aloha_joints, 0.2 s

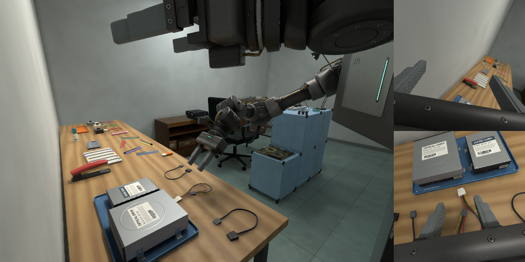R joints 57 12 -62 89 -53 -36 -103, 598 76 113, 42 59 -68, 82 -58 0, 50. L joints 34 67 3 137 -56 -38 -68, 548 391 447, 99 -14 -7, -14 -99 6, 110. Torso joints 727. Camera 417 630 391, 29 -92 -26, -95 -30 0
[0.586, 1.164, 0.053, 2.395, -0.986, -0.672, -1.179, 1.00, 0.998, 0.204, -1.084, 1.560, -0.924, -0.626, -1.801, 0.45, 0.727]

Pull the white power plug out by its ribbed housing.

done
